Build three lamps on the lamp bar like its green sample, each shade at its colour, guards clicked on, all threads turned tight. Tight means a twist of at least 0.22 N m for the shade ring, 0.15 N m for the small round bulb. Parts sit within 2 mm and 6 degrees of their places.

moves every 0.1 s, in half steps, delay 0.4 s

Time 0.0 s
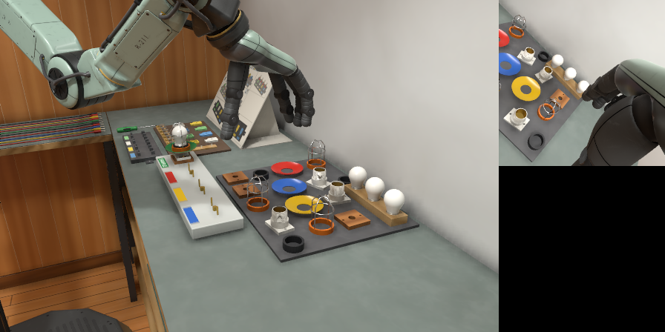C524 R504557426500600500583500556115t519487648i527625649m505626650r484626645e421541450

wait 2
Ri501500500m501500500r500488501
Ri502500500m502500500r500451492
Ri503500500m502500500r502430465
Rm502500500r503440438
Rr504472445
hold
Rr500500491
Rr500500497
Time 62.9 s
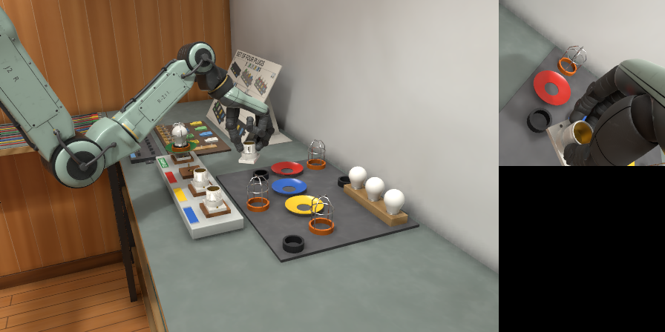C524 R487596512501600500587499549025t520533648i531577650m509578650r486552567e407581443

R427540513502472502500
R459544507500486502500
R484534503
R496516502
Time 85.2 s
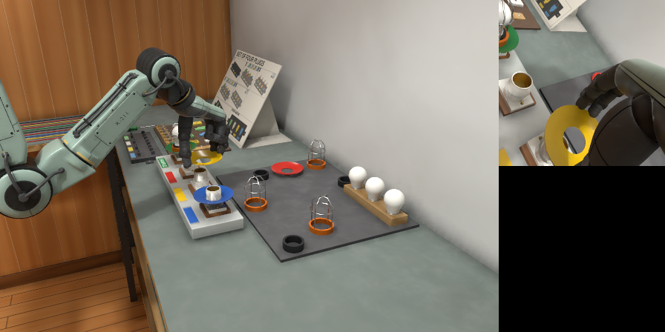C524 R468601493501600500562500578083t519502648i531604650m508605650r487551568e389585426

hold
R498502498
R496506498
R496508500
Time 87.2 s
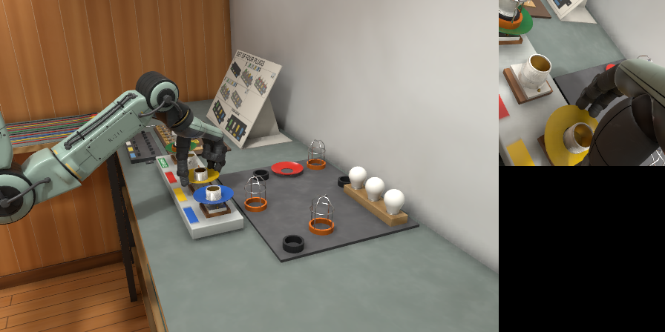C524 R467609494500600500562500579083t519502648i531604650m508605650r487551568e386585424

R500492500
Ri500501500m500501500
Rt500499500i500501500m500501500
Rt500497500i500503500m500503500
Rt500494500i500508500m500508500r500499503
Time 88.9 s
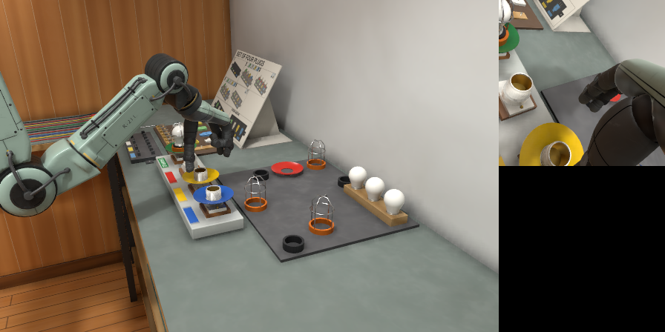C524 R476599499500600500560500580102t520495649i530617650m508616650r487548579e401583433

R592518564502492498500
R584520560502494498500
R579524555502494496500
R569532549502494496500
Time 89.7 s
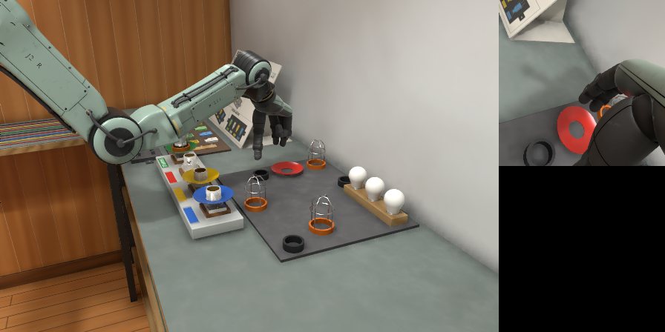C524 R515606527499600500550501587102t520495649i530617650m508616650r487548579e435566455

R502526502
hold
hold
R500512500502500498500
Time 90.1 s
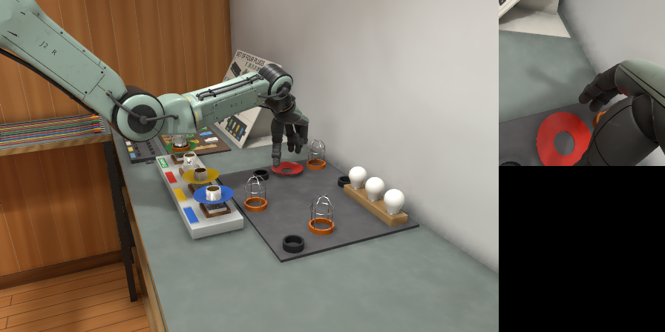C524 R524617533498600500548501588102t520495649i530617650m508616650r487548579e442560458

R500524500
R500526498502500498500
R500522498t500501500i500498500m500499500
R500518500t500504500i500495500m500495500
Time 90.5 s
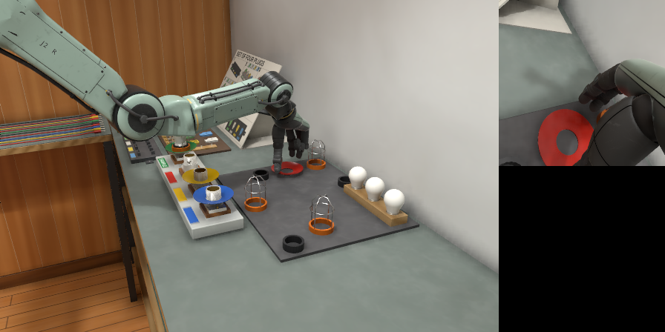C524 R524618533500600501548500588102t520495649i530617650m508616650r487548579e441560458

R500512500t500508500i500492500m500492500
R500514500t500512500i500490500m500489500
Rt500514500i500495500m500489500
Ri500495500m500495500
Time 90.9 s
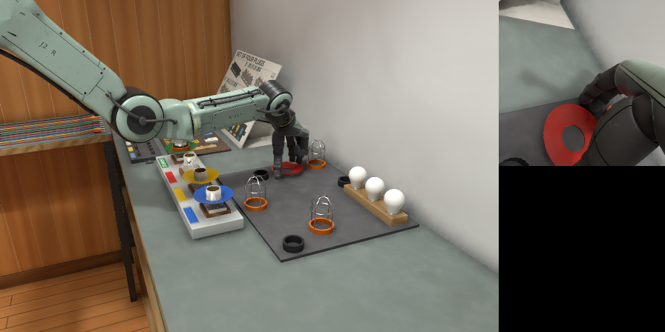C524 R524623533501600502548498588101t520495649i530615650m508616650r487548579e441560458

Rt500508501m500495500
Rt500505501i500498500m500499500
Rt500509501i500497500m500497500r500501498
Rt500514501i500495500m500496500r500500496
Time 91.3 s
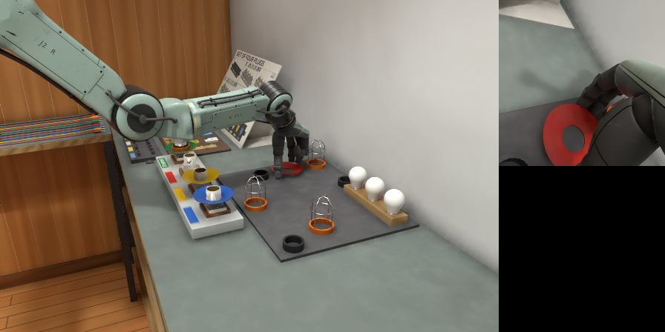C524 R524623533501600501548498588088t520500648i530607650m508607650r487548579e441560458

hold
R498512498t500515501i500495500m500495500r500500496
R498498500500500500500r500500497
R494478500498500502500i499494500r500500497
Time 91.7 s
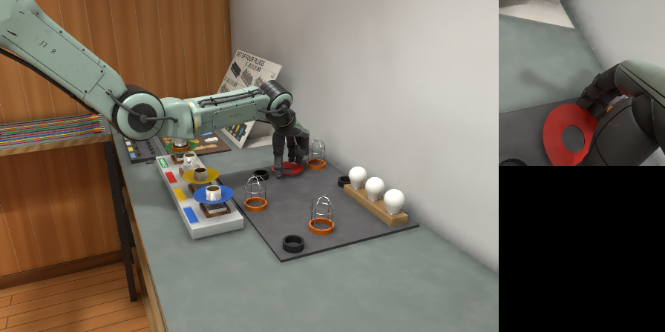C524 R524623533501600501548499588086t520500648i531605650m508606649r487548577e441560458

R480452497500502502500m500495500r500501497
R462436492500504500500t501510500i500494500m500495500r500501497
R445440486500504500500t500496499i501503500m500502500r500499507
R431450486500506500500r500499507
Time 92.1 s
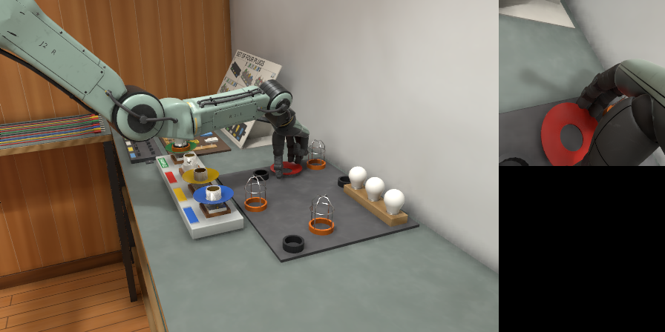C524 R523620533500600500548500588072t519511649i530602650m508602649r487548573e441560458

R449472489t500494500i500503500r500499507
R478490497r500501503
R498500500
hold
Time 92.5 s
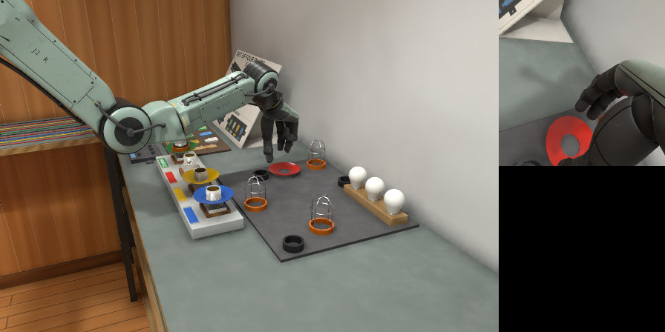C524 R513609530501600501551499586072t520511648i531602650m508602649r487548577e431568454

hold
hold
R500498500t500497500i500504500m500504500
R500496500t500493500i500507500m500507500
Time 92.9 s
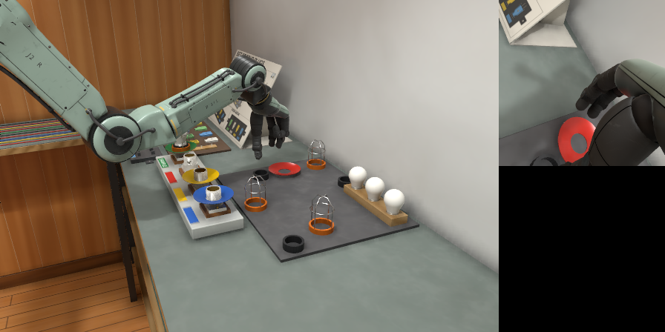C524 R510608530500600500552500586075t520509649i531603650m508603649r487549580e429569454

R500494500t500490500i500510500m500510500
R500490500t500490500i500510500m500510500
R500488500
R500486500
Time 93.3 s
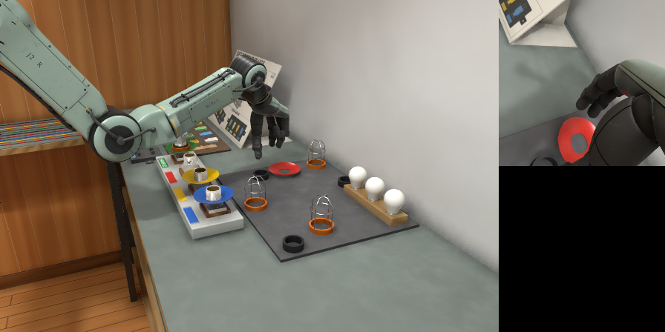C524 R510607530500600500552500586082t520506649i531607650m508607649r487549580e429569454

R500486500t500499500
R500488500
R500492500
hold
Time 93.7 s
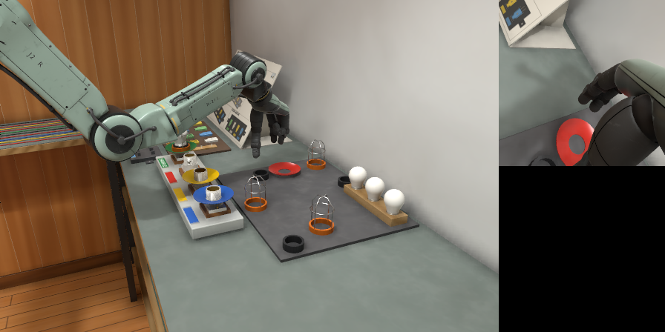C524 R510604530500600500552500586101t519496649i531616650m509617649r487549580e430569454

hold
hold
R520508503500496500500
R538518506500492500500
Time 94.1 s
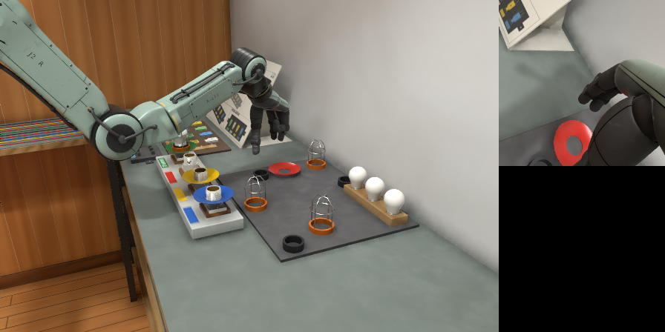C524 R510603530500600500552500586102t519496649i531616650m509617649r487549580e430569454

R548536507500488500500
R550552507500484500500
R540556505500486500500
R522550501500492498500
R506536500
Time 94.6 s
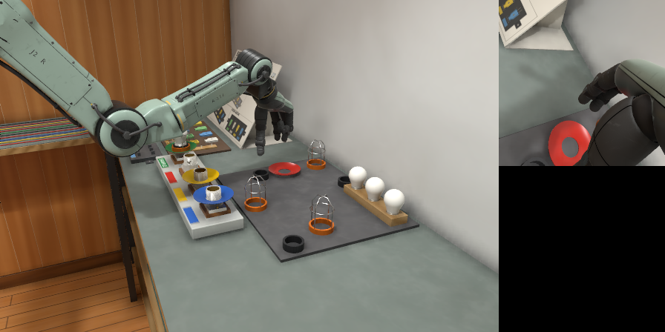C524 R517607531500600500547500588102t519496649i531616650m509617649r487549580e436565456

R500516500
hold
R498502500
hold
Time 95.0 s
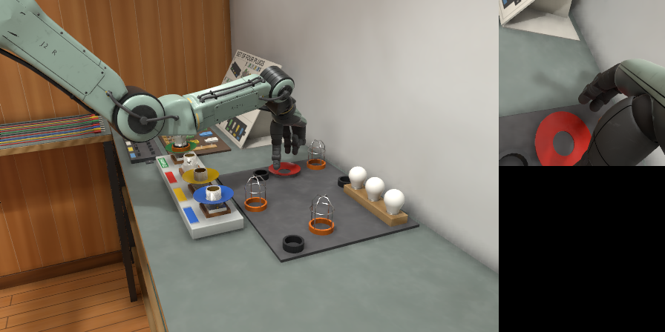C524 R522618532500600499540501592102t519496649i531616650m508617649r487549580e441560458

hold
R500510500502500500500
R500520500504500498500
R500526500
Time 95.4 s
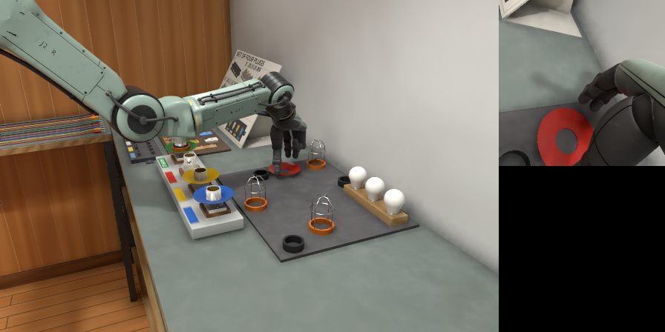C524 R522619532500600500541500591102t519496649i531616650m508617649r487549580e441560457

R500522500t500501500i500498500m500498500
R500516500t500504500i500494500m500494500
R500512500t500508500i500491500m500491500
Rt500512500i500490500m500488500
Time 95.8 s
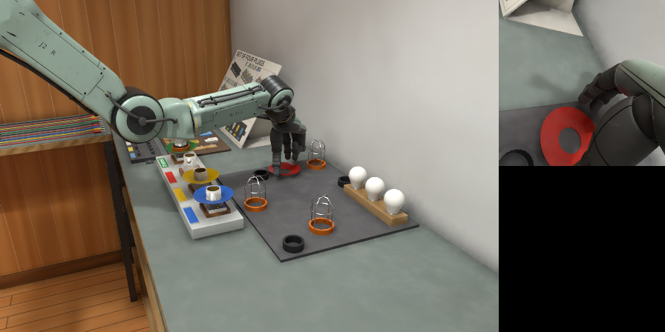C524 R522622532501600501541499591102t519496649i531616650m508617649r487549580e441561457

Rt500514501i500495500m500494501
R500514500t500508501i500496500m500495501
R498514500502498500500t500508500m500496500
hold
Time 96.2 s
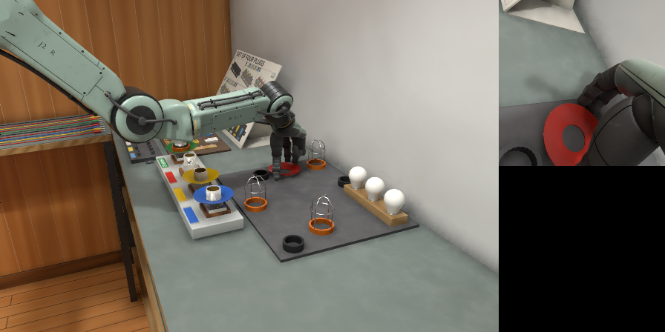C524 R522623532501600501541499591093t520496648i531607650m509610649r487549580e441560457

Rt500505501m500499500
Rt500508501i500497500m500498500r500500498
Rt500512501i500495500m500496500r500500496
R498512498t500514501
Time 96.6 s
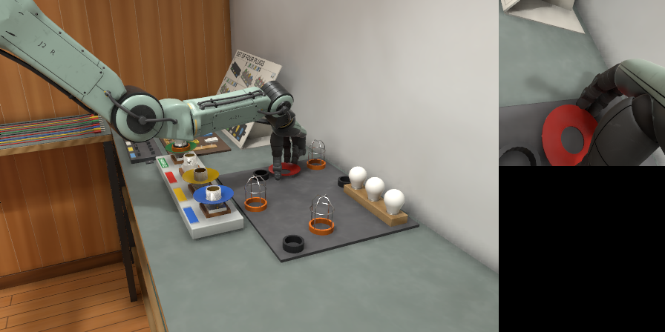C524 R522623532501600501540499592086t520500648i531605650m509605649r487549580e441560457

R498496498500500502500t500515501i499494500m500495500r500500496
R496476500498502502500r500500497
R488446499500504500500i499493500r500500497
R474428494500506500500r500500497
R456426491500508500500
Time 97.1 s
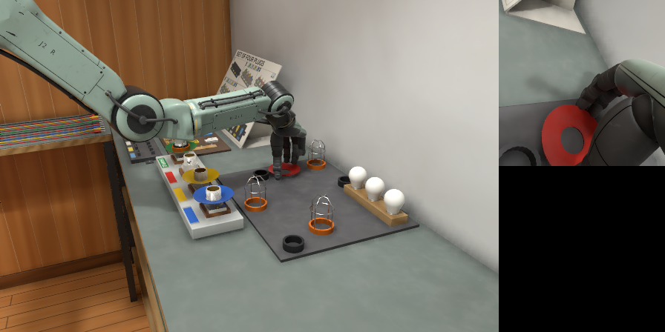C524 R522623532500600500540500592084t519501648i531604650m509605650r487549576e441560457

R443434488500508500500r500501497
R429448485500510502500
R415458483498510502500r500501497
R403464482498510502500
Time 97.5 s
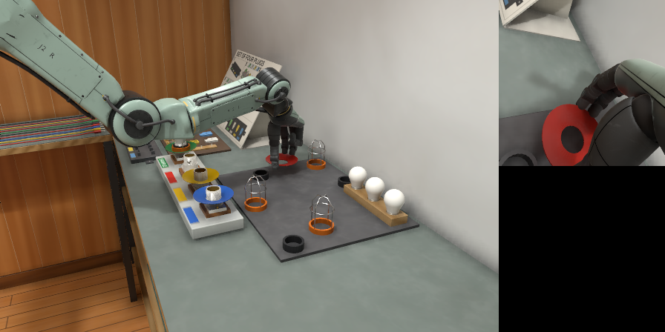C524 R518611531500600500543500590084t519501648i531604650m508605650r487549572e436565456

R391470479500512502500t501512501r499501498
R381478476500514502500
R373486476498514502500
R375496476498512504500
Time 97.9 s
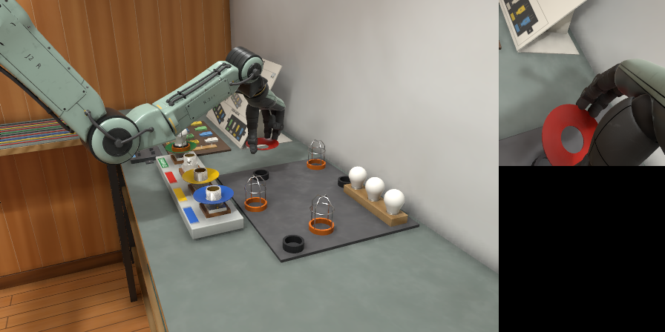C524 R502600528501600501550499587084t519501648i531604650m508605650r487550569e423573451

R383508476498510504500
R403518480498508502500
R439532486
R472534494500502502500
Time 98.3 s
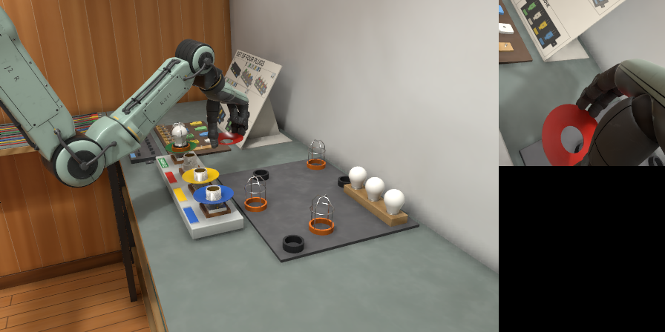C524 R476596523501600501559498581084t519501649i531604650m508605650r486551568e404581442

R492520499
hold
hold
hold
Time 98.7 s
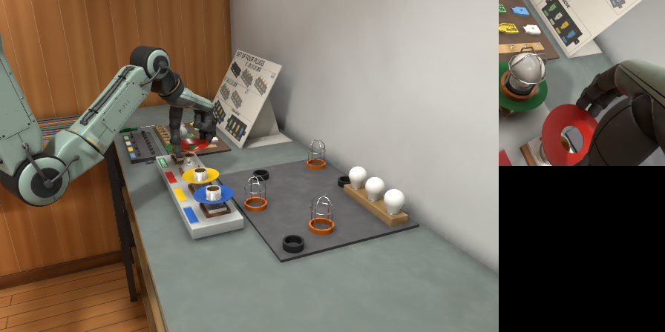C524 R458600519501600500563499578084t519501649i531604650m508604650r486551568e394584434

hold
R498504498
R498506498498500502500
R498508500
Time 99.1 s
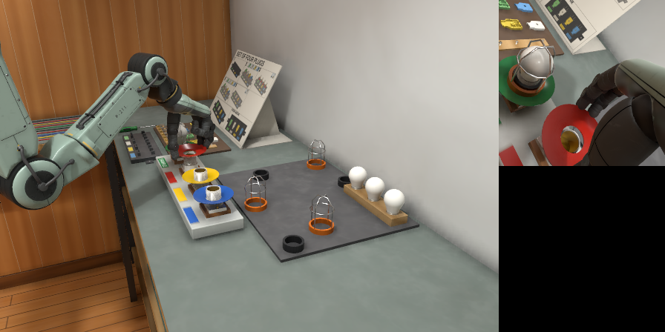C524 R458602519500600501563499578084t519501649i531604650m508605650r486551568e394584434

R500508500500500500500
R500510500
R500510500
R500510500
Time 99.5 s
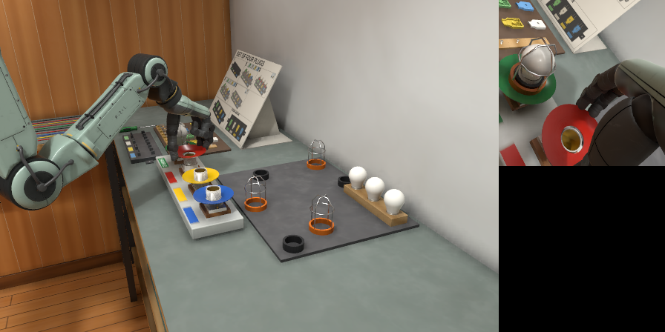C524 R457603519499600500563501578084t519501649i531604650m508605650r486551568e393584434

R500512500
R500510500
R500510500
R500510498
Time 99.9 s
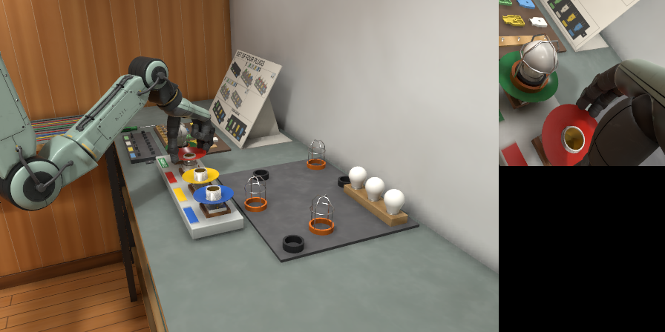C524 R457605519500600500563500578084t519501649i531604650m508605650r486551568e393584433

R500510498
R500510500
R500508500
hold
